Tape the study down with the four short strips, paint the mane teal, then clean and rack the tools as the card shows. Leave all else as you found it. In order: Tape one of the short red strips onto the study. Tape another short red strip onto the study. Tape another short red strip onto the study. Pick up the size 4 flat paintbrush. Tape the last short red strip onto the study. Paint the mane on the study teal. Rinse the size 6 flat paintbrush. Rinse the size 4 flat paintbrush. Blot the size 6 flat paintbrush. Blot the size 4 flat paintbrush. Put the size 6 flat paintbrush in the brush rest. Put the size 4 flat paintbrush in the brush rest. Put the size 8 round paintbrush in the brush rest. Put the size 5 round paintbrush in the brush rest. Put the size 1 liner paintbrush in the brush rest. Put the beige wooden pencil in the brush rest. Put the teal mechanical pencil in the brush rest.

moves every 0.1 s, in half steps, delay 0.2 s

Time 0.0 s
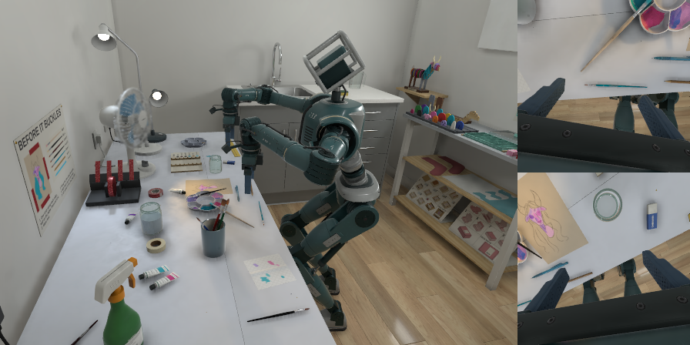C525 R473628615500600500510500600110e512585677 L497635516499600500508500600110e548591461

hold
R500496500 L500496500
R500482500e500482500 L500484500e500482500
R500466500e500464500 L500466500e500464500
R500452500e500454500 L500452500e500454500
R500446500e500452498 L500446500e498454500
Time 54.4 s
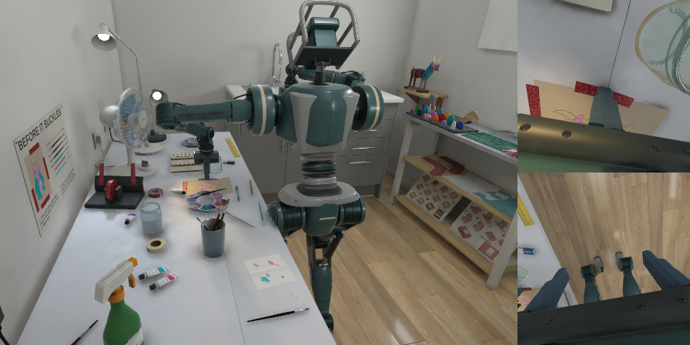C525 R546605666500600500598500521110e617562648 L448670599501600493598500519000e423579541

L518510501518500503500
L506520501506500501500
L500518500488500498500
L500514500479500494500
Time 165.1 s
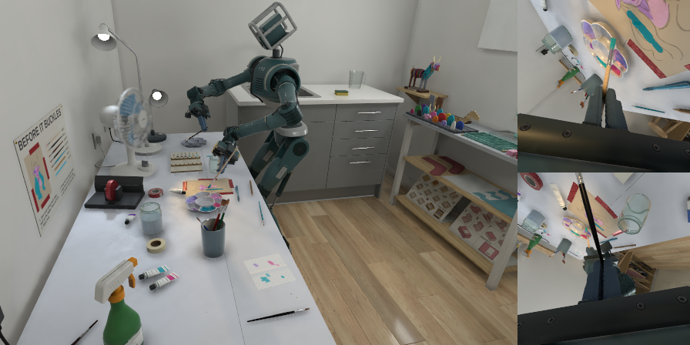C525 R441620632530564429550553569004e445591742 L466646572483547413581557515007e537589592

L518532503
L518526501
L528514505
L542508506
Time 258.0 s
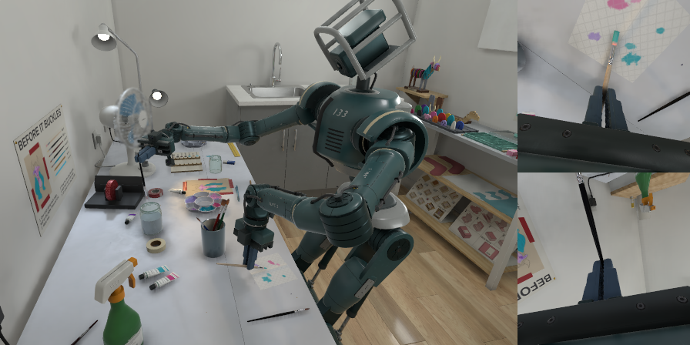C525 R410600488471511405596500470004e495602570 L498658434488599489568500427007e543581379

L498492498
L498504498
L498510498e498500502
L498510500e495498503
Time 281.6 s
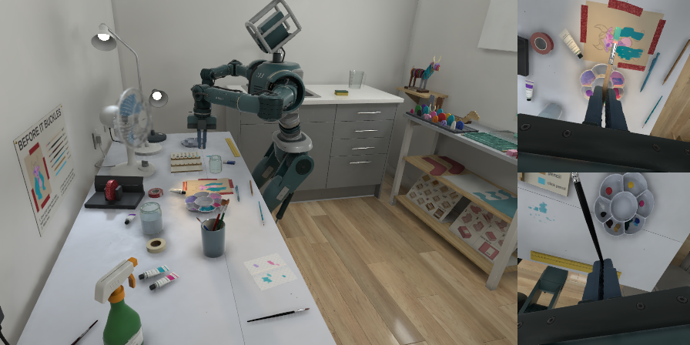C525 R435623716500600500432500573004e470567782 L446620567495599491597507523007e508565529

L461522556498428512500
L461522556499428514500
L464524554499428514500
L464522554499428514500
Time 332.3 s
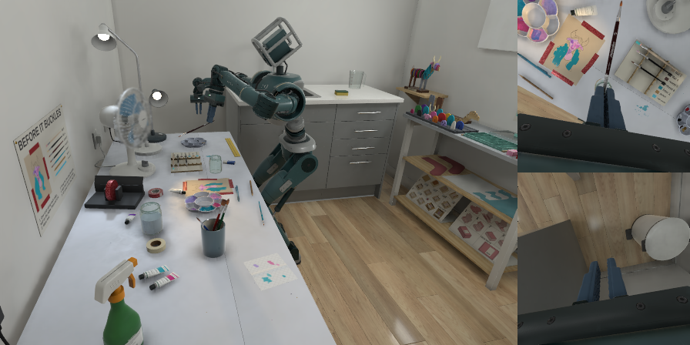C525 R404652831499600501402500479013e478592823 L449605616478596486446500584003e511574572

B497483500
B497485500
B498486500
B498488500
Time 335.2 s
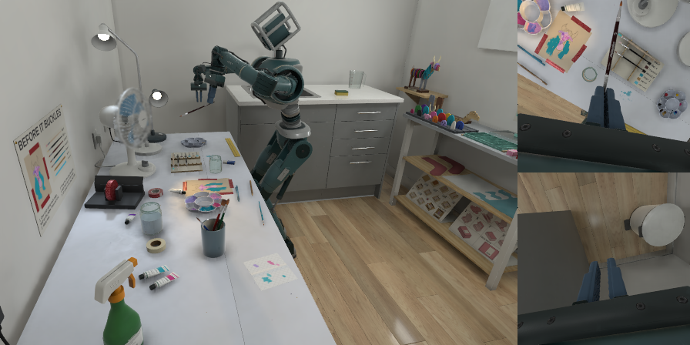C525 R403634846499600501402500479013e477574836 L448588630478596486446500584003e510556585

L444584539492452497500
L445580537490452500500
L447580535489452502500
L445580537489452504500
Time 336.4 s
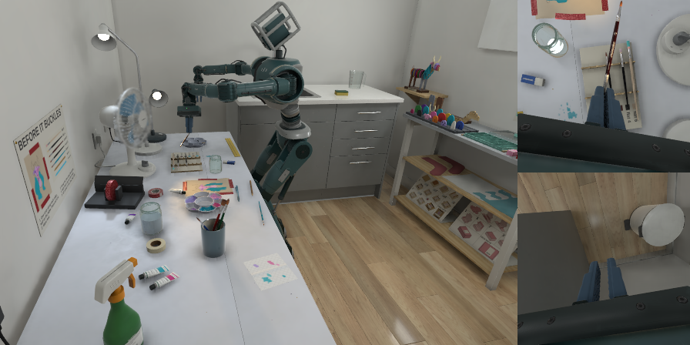C525 R403634846499600501402500479013e477574836 L416635651504589455400506503003e467575628

L465550524489474506500
L484522511495488505500
hold
hold
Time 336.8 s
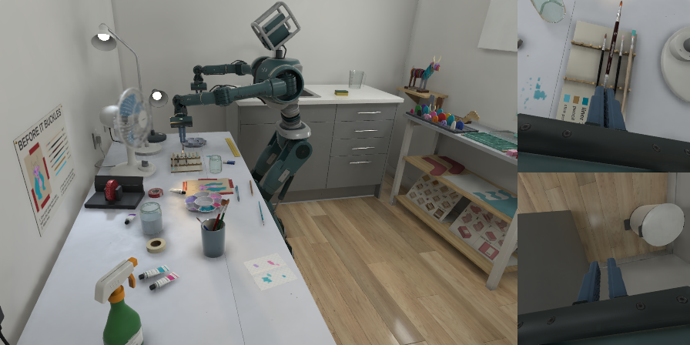C525 R403634846499600501402500479013e477574836 L408648657512584448402501479003e463582646

L498504498
L496524497
L495546495500498498500
L493556495
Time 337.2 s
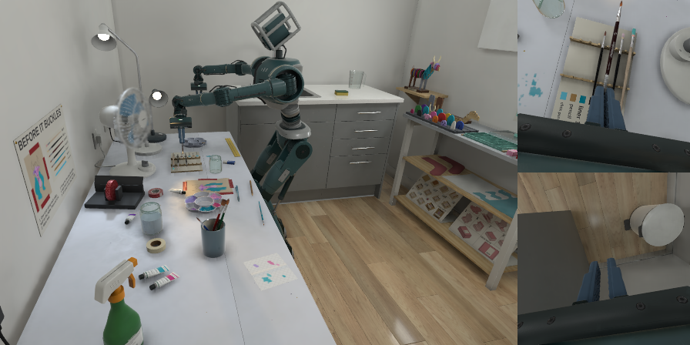C525 R403634846499600501402500479013e477574836 L408648657511585448402499479003e463583647

L491556496500498500500
L494546497
L496534497
L498526500
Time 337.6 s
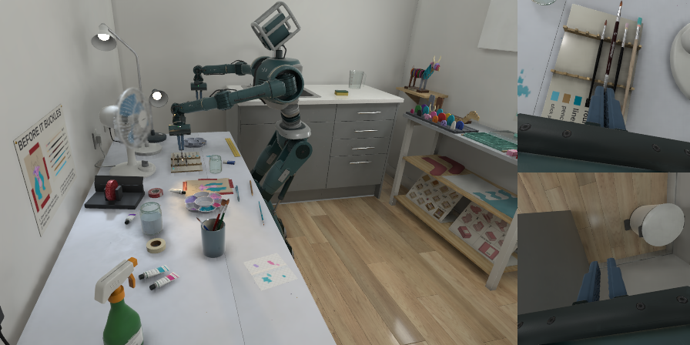C525 R403634846499600501402500479013e477574836 L406660656513584448403501477003e464590655

L500520502
L500512500
hold
hold
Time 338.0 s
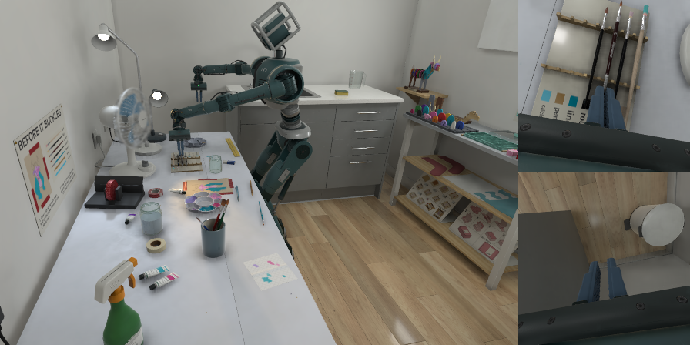C525 R403634846499600501402500479013e477574836 L406665656512584448403500477003e465592658

hold
L500500500500500500510
L500500500500500500509
hold
hold
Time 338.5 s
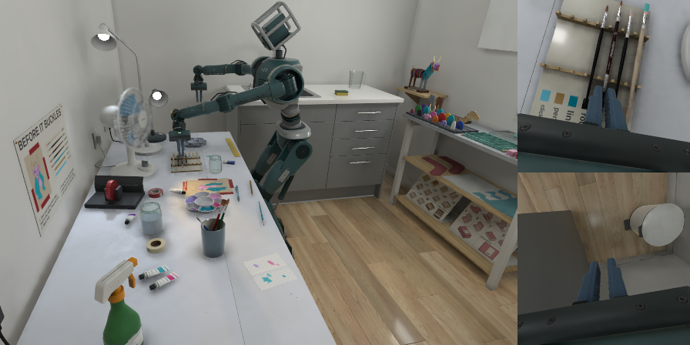C525 R403634846499600501402500479013e477574836 L406665656512584448403500478013e465592658

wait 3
L497484506500500500510
L498466512
L500446512e490464474
L508438501502500500500
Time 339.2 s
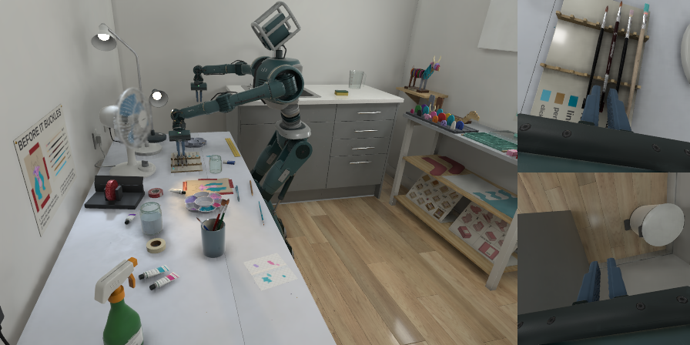C525 R403634846499600501402500479013e477574836 L406663657512584448403500477021e464591657

L523448472504500501500
L542466447508500499500
L553474428508502499500
L561474421510502500500e539476371
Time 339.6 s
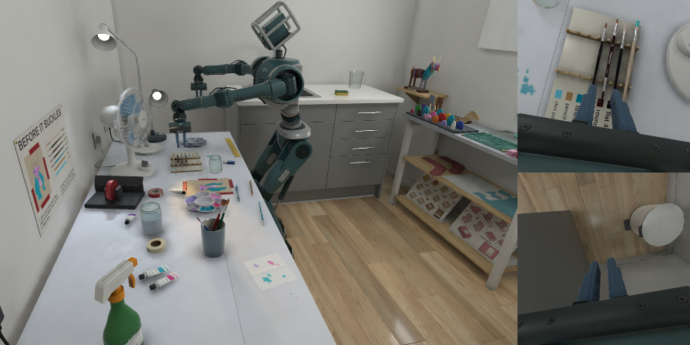C525 R403634846499600501402500479013e477574836 L409652654511585449402500478022e464583639

L566474414510502500500e553474373
L568474413512502500500e561476383
L568478413512502500500e570480395
L566480412510502500500
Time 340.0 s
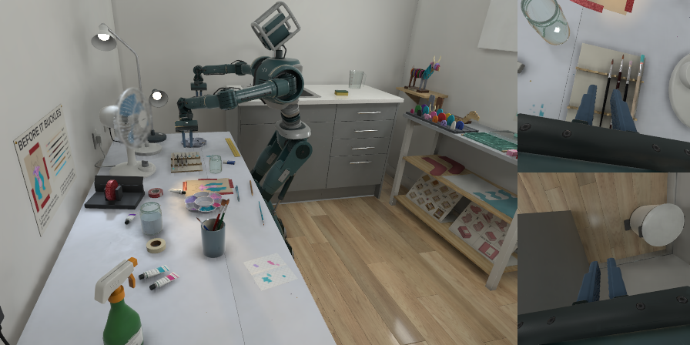C525 R403634846499600501402500479013e477574836 L422646638510589456402501480022e475578613

L566486412510502500500
L568490413512500500500
L568494413512500502500
L566498412510502502500
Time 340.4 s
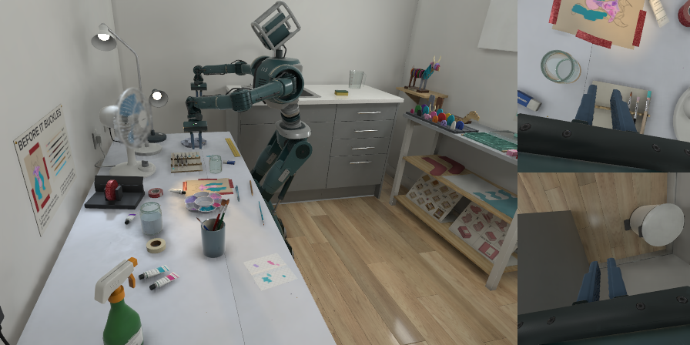C525 R403634846499600501402500479013e477573836 L436642619508592463402501482022e493575593

L566502414510504500500e598486450
L568502415510502500500e603482457
L568500413512502502500
L568500413512502502500
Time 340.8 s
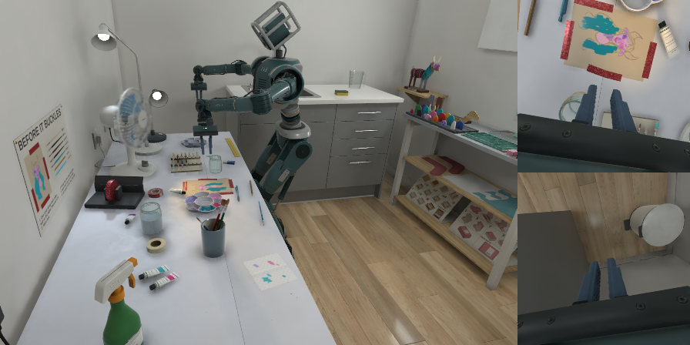C525 R403634846499600501402500479013e477574836 L451642601507595470401502483022e515573582

L566502412510502502500
L566502414510502502500
L566504414512502500500
L566506414512502502500
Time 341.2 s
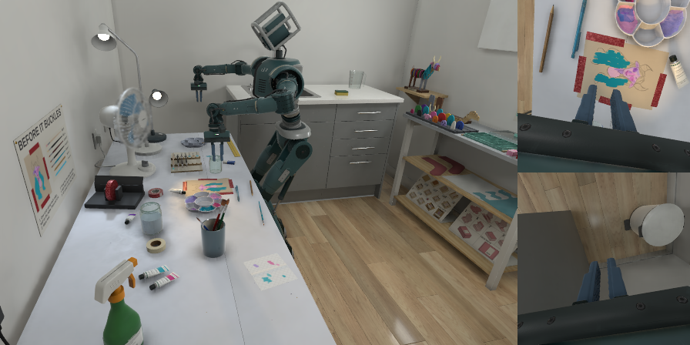C525 R403634846499600501402500479013e477574836 L465642582505597478401501485022e537571579

L566508414510502502500
L566510414510502502500
L566514414510502502500
L564518414509504504500
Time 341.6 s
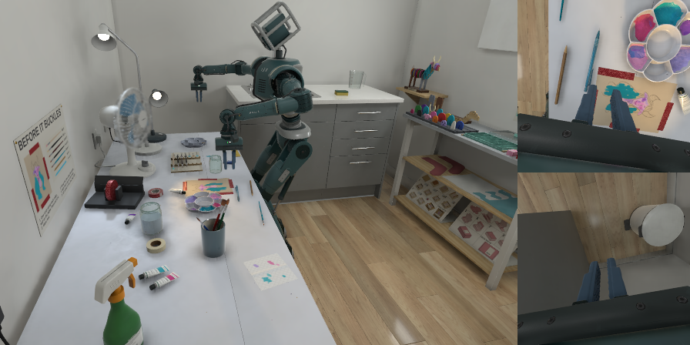C525 R403634846499600501402500479013e477574836 L479643564503599486401502487022e551569580

L564520414511504504500
L564522414512502502500
L566522414510502502500
L566522416509504504500
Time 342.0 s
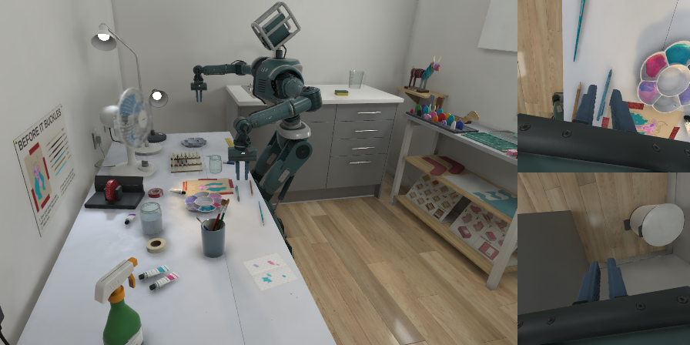C525 R403634846499600501402500479013e477574836 L494647545501600494401500489022e557568581

L550516434508502503500
L524508466
hold
hold
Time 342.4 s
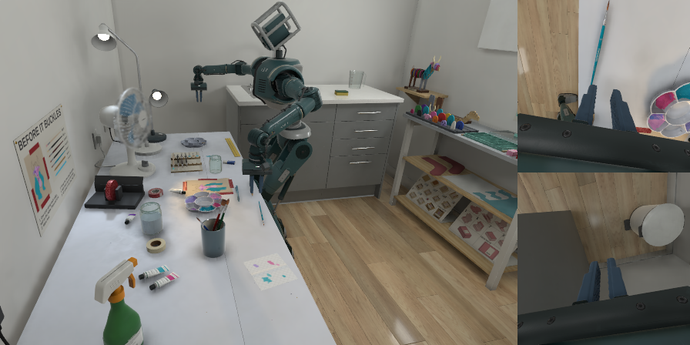C525 R403634846499600501402500479013e477574836 L506651530500600500401500490022e555569580

hold
L508526489
L516552478
L519562475
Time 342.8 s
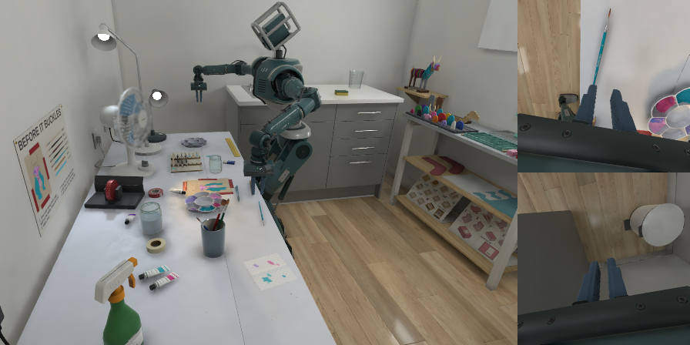C525 R403634846499600501402500479013e477574836 L506651530500600500400500490022e554569580

L518558477
L513548484
L506540491
L501532496
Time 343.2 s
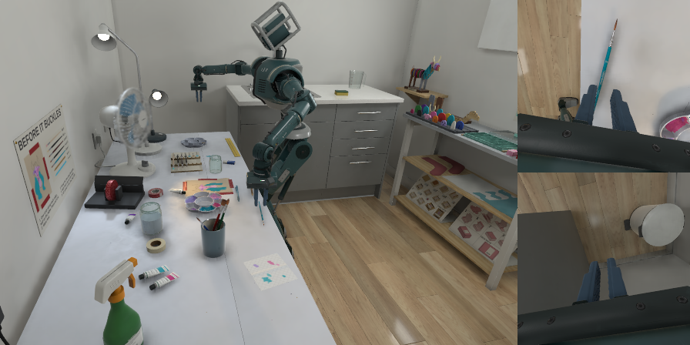C525 R403634846499600501402500479013e477574836 L510664525500600500400500490022e547573579

L500528500
L500516502
L500506500
hold
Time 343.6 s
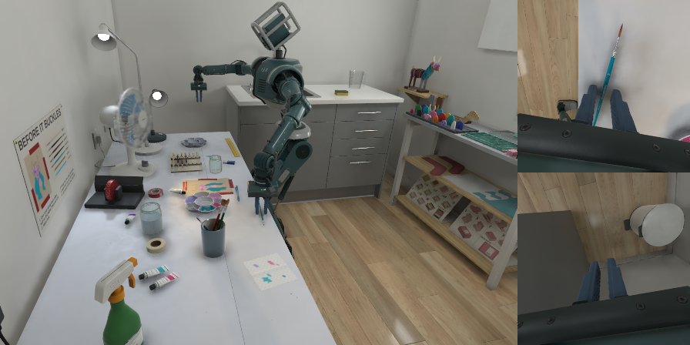C525 R403634846499600501402500479013e477574836 L511670524500600500400500490022e544575579

hold
L500502500500500500478
L500500500
L500498500
hold
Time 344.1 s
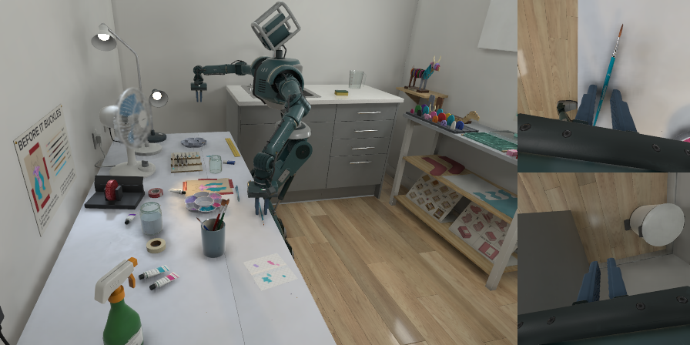C525 R403634846499600501402500479013e477574836 L511670524501600500400501490016e544575579

hold
hold
hold
L500476500
L500454502
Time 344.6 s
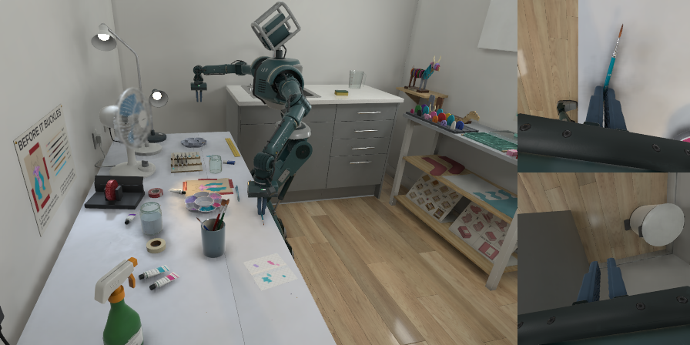C525 R403634846499600501402500479013e477574836 L511670524500600500400500490004e544575579

L491446506
L475454514
L448470531
L423482547502498500500
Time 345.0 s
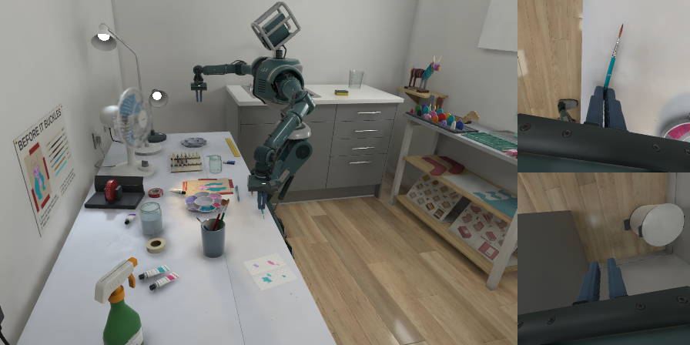C525 R403634846499600501402500479013e477574836 L509661525500600499400500490004e549571579

L410488559502496498500
L413490564
L422492572500498500500
L429492579
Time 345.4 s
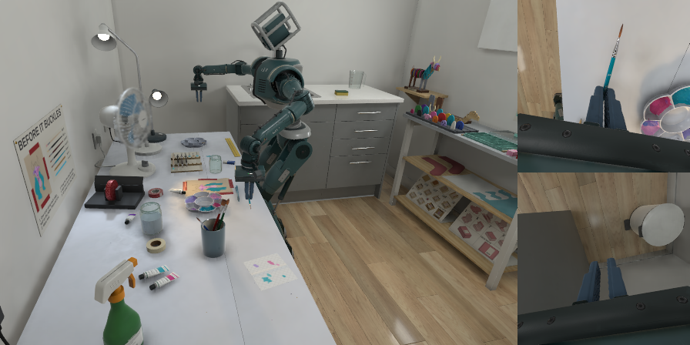C525 R403634846499600501402500479013e477574836 L493657535501600500401501488004e545572579

L434494584500498500500
L434494586500496500500
L434494588
L436494588500498500500e462504499
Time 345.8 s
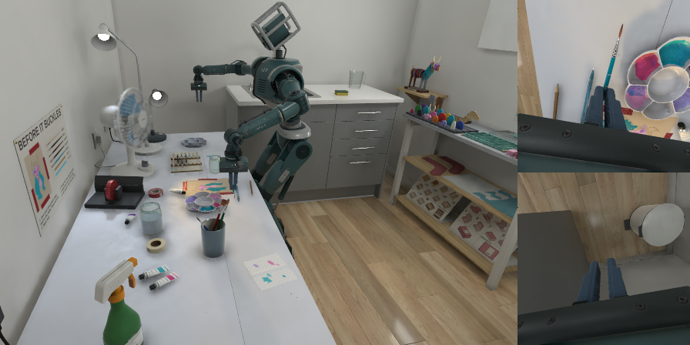C525 R403634846499600501402500479013e477574836 L478656552500600500401500487004e542573579

L436494586500498498500e453504502
L436494586e449504503
L438494588502498500500e448506505
L438494588502496500500e442506508
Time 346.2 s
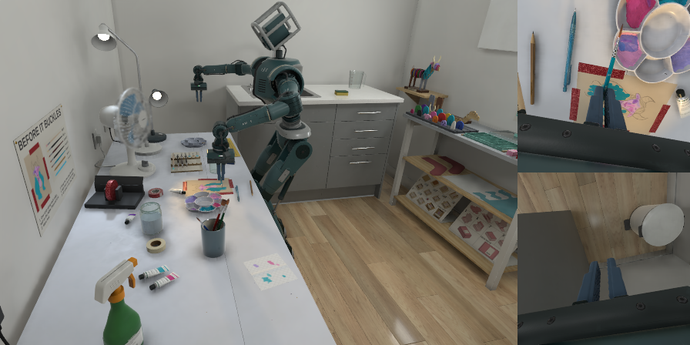C525 R403634846499600501402500479013e477574836 L463654570500600500401500485004e532574579

L438494588
L441494589500498500500
L445494592500498500500
L445496594500496500500
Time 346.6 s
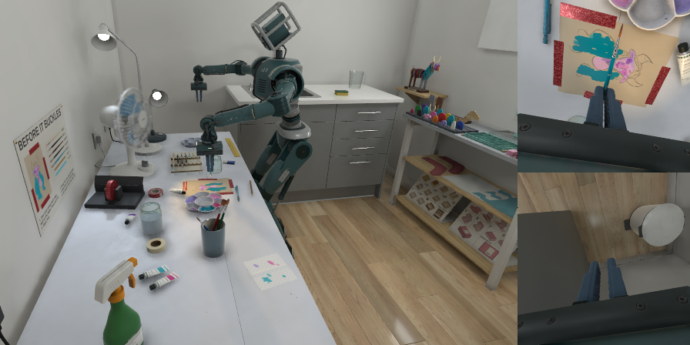C525 R403634846499600501402500479013e477574836 L450653589500600501401500483004e520575581

L447496594
L449496594500498500500e427504532
L449496594500498500500e429502536
L449496594e428504542
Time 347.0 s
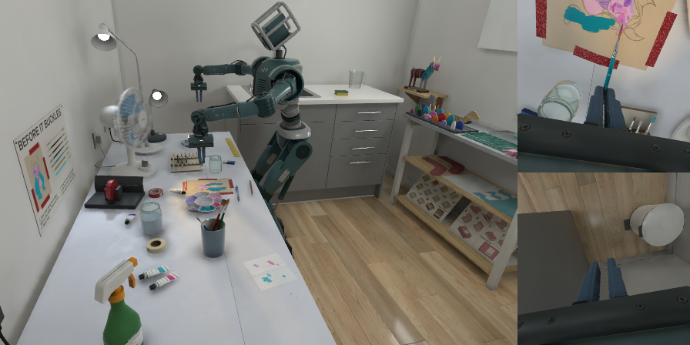C525 R403634846499600501402500479013e477574836 L438652609500600501402500481004e505577587

L448496596500496500500e433506545
L448494596e430504553
L448494596502498502500
L452496589502498502500
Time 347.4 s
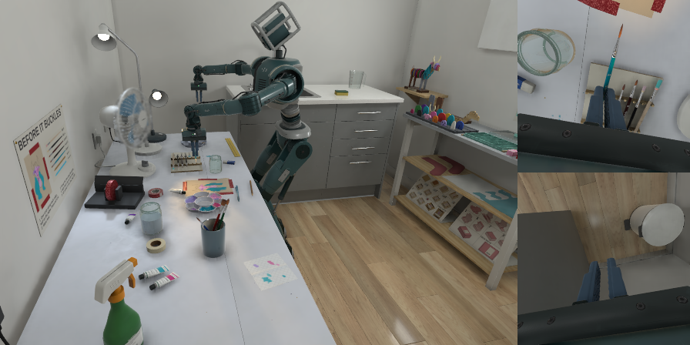C525 R403634846499600501402500479013e477574836 L427651630500600501402501478004e490578597

L470498556
L488500520
L500500500500500500500
hold
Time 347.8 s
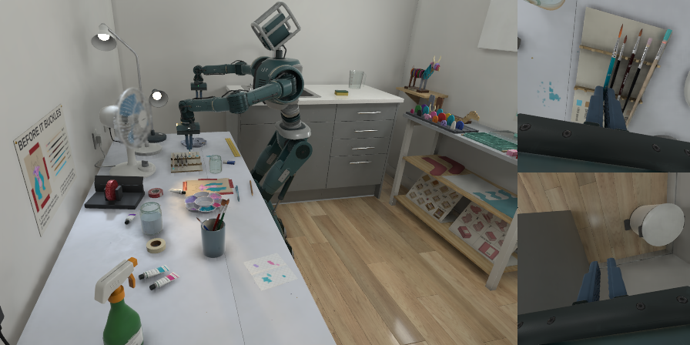C525 R403634846499600501402500479013e477574836 L419651645500600501403500478004e482579605

L500504498
L500522498
L500542500
L502552500
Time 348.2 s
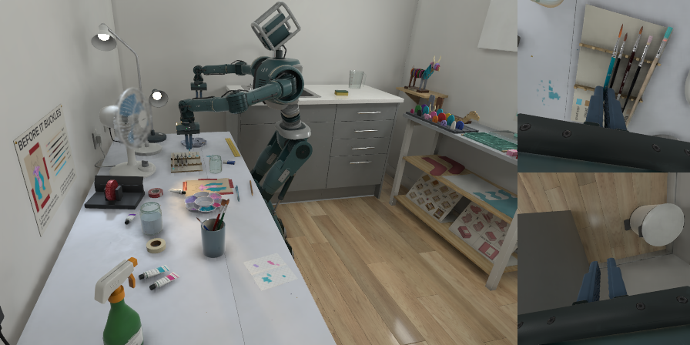C525 R403634846499600501402500479013e477574836 L419651644500600501403500478004e482580605

L502552500
L500540500
L500528500
L500522498
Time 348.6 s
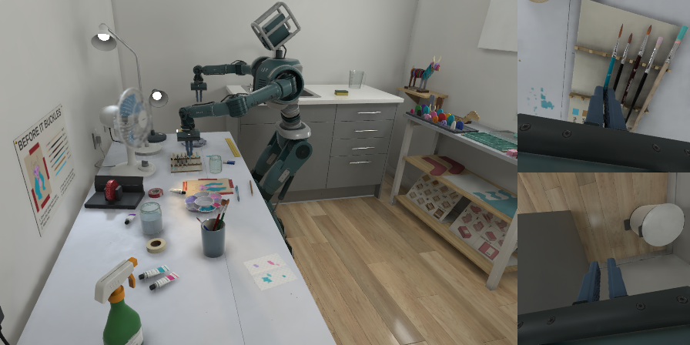C525 R403634846499600501402500479013e477574836 L420662645500600501403500478004e481585607

L500520500
L500512500
hold
L500500500500498500500
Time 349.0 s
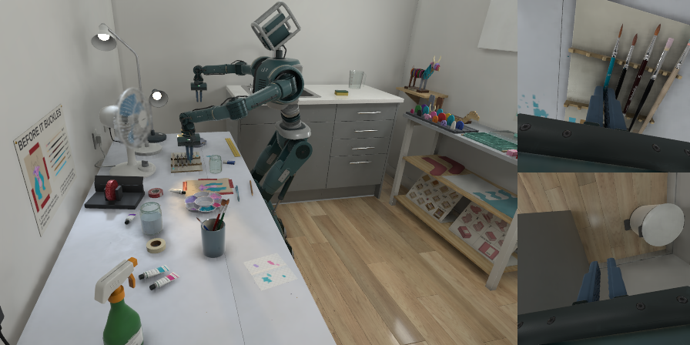C525 R403634846499600501402500479013e477574836 L420666644500600501403500478004e481587607

hold
hold
L500500500500500500510
L500500500500500500507
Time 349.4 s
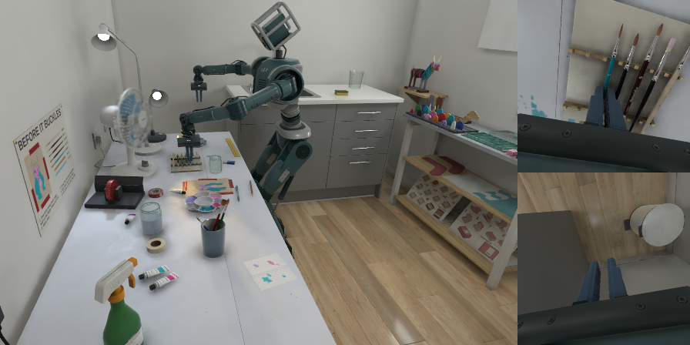C525 R403634846499600501402500479013e477574836 L420666644500600501403500477004e481587607

hold
hold
hold
hold
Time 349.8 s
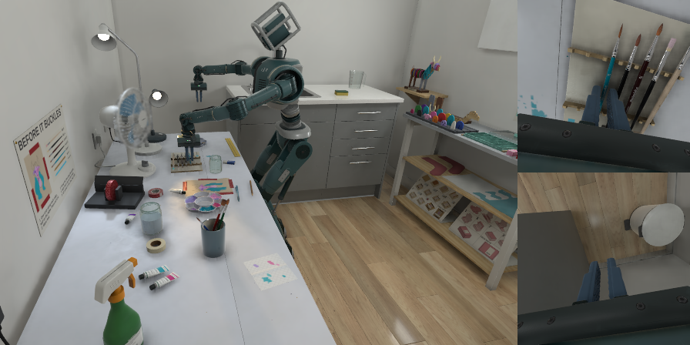C525 R403634846499600501402500479013e477574836 L420666644500600501403500477011e481587607

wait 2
L500484500500500500510e496484497
L500466500
L500446498
L509438494
L531438475500502500500
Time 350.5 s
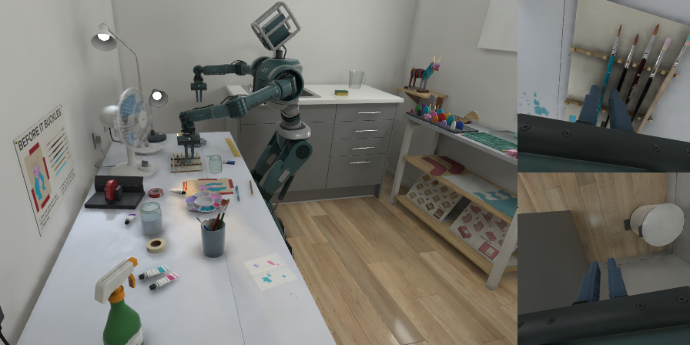C525 R403634846499600501402500479013e477574836 L420662644500600501403500477021e481583606

L555448455500504500500
L572458440498506498500
L576462436
L578468437500504500500e581474443
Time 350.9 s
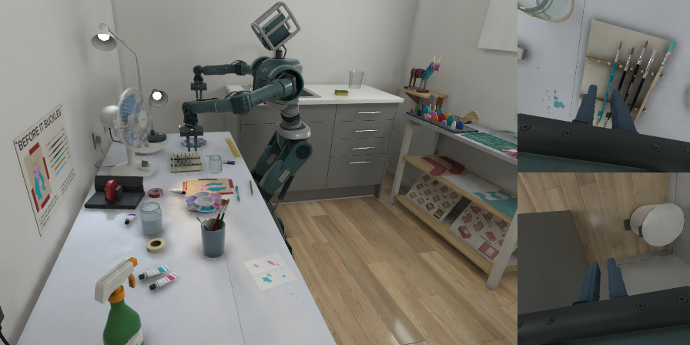C525 R403634846499600501402500479013e477574836 L427650638499600501402500479021e491578595

L579476435500506500500
L581484433
L581490433500504498500
L583496432500504498500
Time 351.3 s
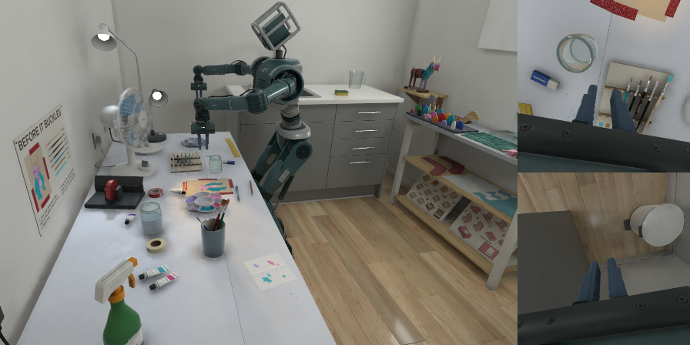C525 R403634846499600501402500479013e477574836 L444643624499600501402500482021e510573584

L583500432500506498500
L583504432
L581506433500504500500
L581510433498504500500
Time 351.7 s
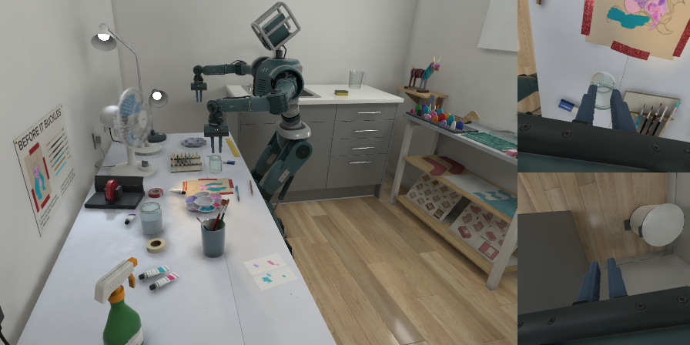C525 R403634846499600501402500479013e477574836 L462642610500600501401500486021e532572579

L581514435498506500500
L579522435
L579528435500504498500
L579532435500504498500
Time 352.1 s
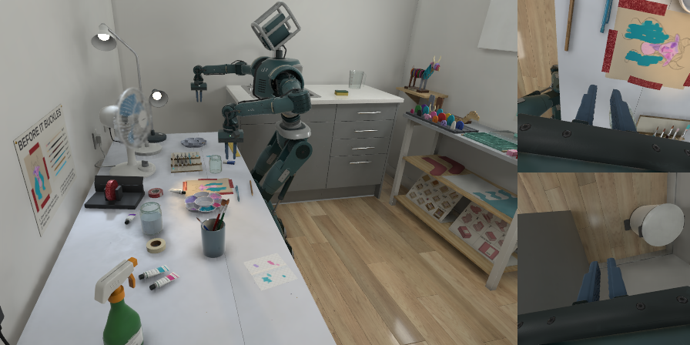C525 R403634846499600501402500479013e477574836 L479645596500600500401500489021e552569580

L572530440500504500500
L545518461e541496511
L517506487
hold
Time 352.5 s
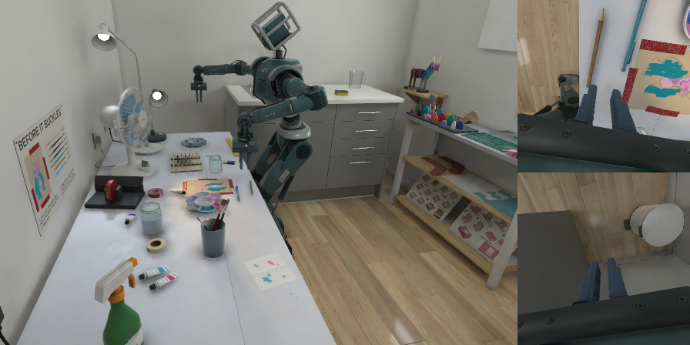C525 R403634846499600501402500479013e477574836 L495651583500600500400500492021e565567583

hold
L500500500
hold
L503514492
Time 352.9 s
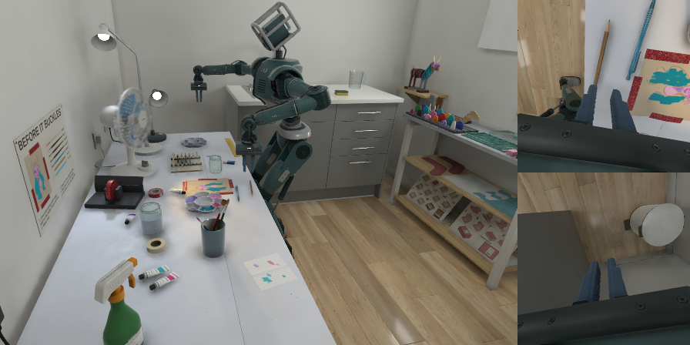C525 R403634846499600501402500479013e477574836 L496651582500600500400500492021e565567583

L510538479
L515556472
L517560471
L514554476
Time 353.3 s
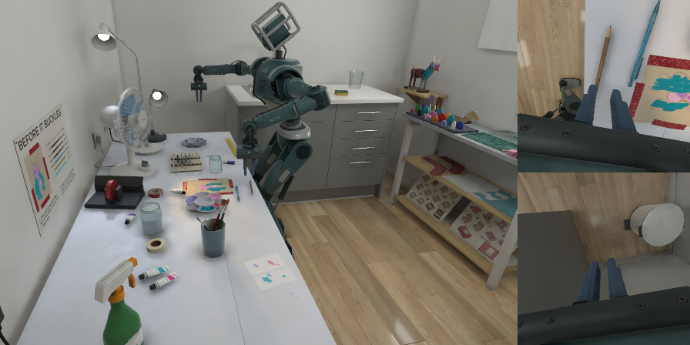C525 R403634846499600501402500479013e477574836 L497658579500600500400500492021e564567583

L507544485
L501534494
L502530498
L500522500
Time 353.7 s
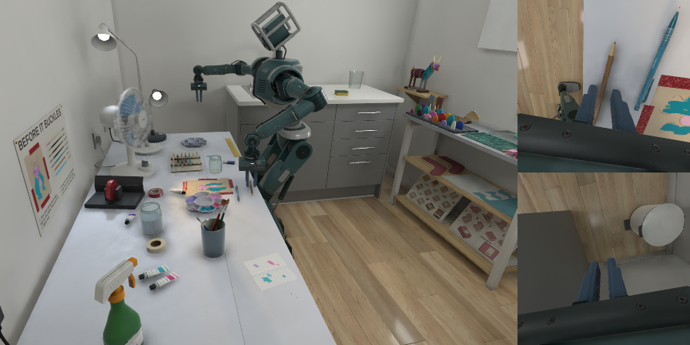C525 R403634846499600501402500479013e477574836 L500668575501600500400501492021e560568582

hold
L500504500
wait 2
L500502500502500500479
L500498500
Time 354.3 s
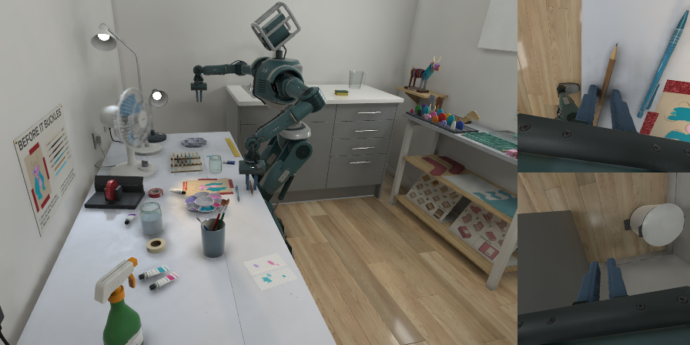C525 R403634846499600501402500479013e477574836 L500670575500600500400500492021e559569581

hold
hold
hold
hold
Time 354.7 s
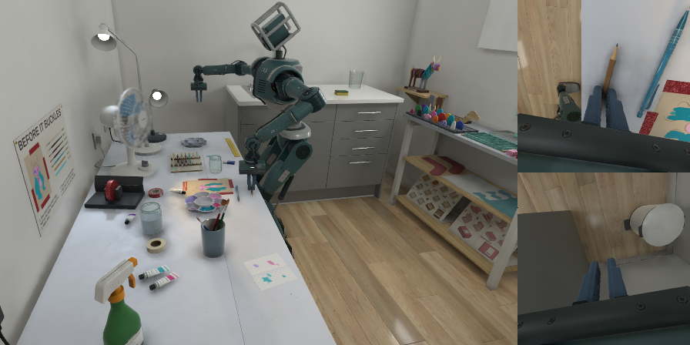C525 R403634846499600501402500479013e477574836 L500670575500600500400500492007e559569581

L500476500
L500452502
L492440509
L480442519
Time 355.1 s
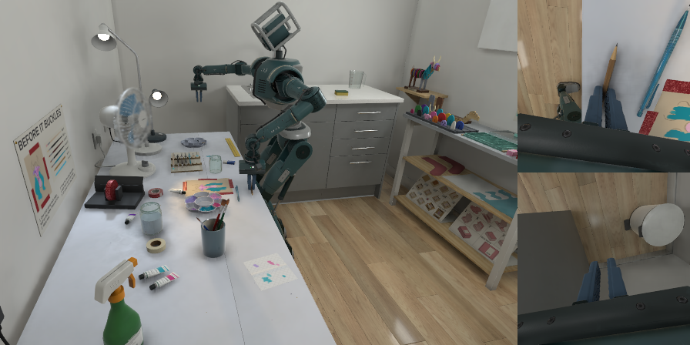C525 R403634846499600501402500479013e477574836 L500666575500600500400500492006e562568582

L461442538500498500500
L444442555500496498500
L432446565500496498500
L429450567500496500500
